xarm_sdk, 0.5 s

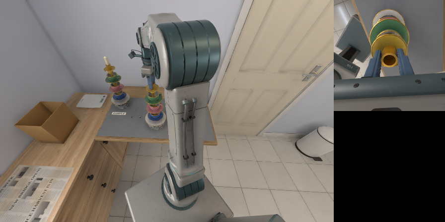R 492 -100 1173, 1 0 -100, 70 -71 1, 28. Base. Head -31 48. Camera -9 110 1554, 58 -35 -74, -52 -86 0
arm.set_servo_cartesian([492.2, -100.0, 1172.9, 179.6, -0.4, 44.8])
arm.set_gripper_position(217)
base.move(0.0, 0.0, 0.0)
head.move(-31.0, 47.6)

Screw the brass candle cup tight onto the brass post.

arm.set_servo_cartesian([493.2, -100.3, 1172.7, 179.5, -0.6, 43.1])
arm.set_gripper_position(108)
head.move(-30.9, 47.6)
